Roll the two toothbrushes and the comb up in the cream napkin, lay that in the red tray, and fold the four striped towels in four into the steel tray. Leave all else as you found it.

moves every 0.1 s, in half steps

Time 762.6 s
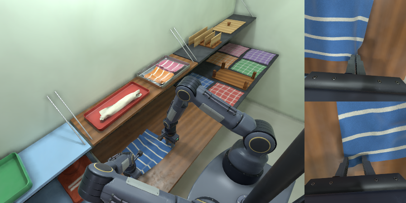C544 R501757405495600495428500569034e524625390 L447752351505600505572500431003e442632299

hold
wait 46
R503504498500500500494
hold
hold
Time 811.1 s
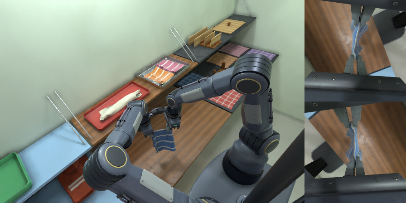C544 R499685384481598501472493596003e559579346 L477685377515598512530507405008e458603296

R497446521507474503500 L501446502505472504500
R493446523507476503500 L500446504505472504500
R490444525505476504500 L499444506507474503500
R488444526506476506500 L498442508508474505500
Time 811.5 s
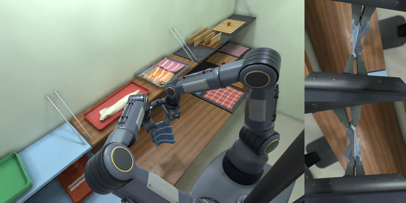C544 R497674389479598502456489589003e565577350 L476674378509598518548512413008e464596292

R486444527508476505500 L497444511508472505500
R485444528508476505500 L497444511505472504500
R481442531508474505500e505500516 L496442512505472504500
R480442532508474505500e500502514 L495442515507472503500
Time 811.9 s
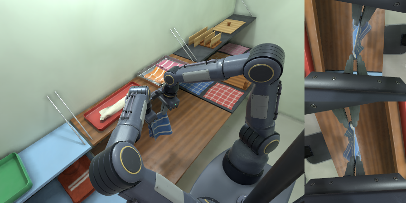C544 R493663395475597503441483579003e569576353 L475663380502597523564517425008e469591290

R480444529507476503500 L495444515508474505500
R488464519504486502500 L496464509505484504500
R497486507501494502500 L499486503501494502500
hold
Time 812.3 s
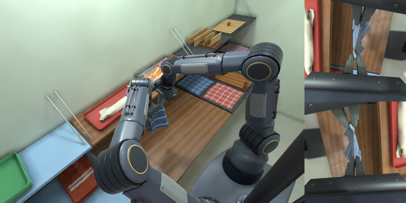C544 R491655399474596503433480571003e569576356 L474655382497596527572521434008e472589289

hold
L503500498
hold
hold
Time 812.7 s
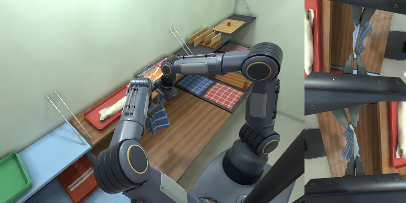C544 R491655399473596503433480571003e569576356 L475655382497596527572520434008e472589289

hold
hold
hold
hold
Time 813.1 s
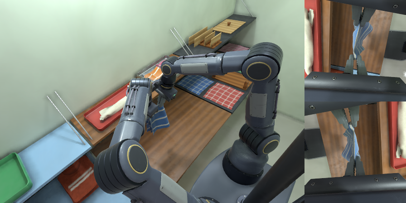C544 R491655399473596503433480571003e569576356 L475655382497596527572520434008e472589289

L503500498
B500499500
B500493500
B500484500
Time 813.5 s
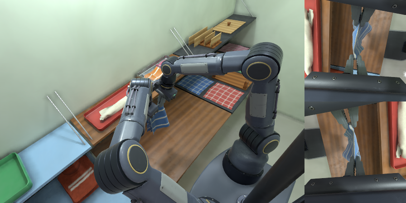C544 R491655399474596503433480571003e570576356 L475656383497596527572520434008e473589290

B500474500
B500465500
B500455500
B501448500
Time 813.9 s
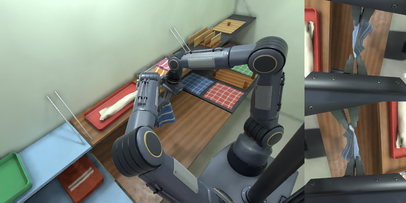C544 R500655409473596503433480571003e579576366 L485656392497596527572520434008e482589300

B501441500
B500436500
B500431500
B500428500
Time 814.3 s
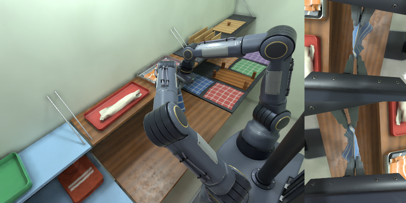C544 R518655428473596503433480571003e597576385 L502656411497596527572520434008e500589318

L503498501 B501428499
B500425500
B500428500
B500430500
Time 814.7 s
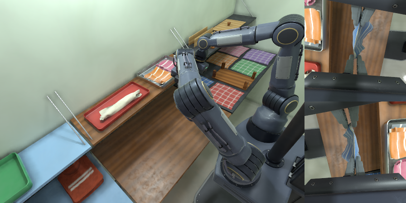C544 R539655450473596502433480571003e617576406 L523656433497596527572520434008e520589340

B501434499
B501441499
B500446500
B500454500
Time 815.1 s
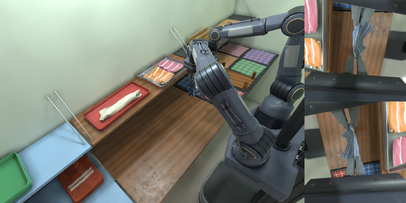C544 R557655469473596502433480572003e635576425 L541656452497596526572520434008e538589358

B500462500
B500472500
B500481500
B500491500
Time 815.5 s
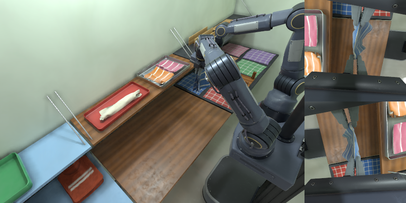C544 R566655478473596502433480572003e644576434 L550656461497596526572520434008e547589367

hold
hold
hold
hold
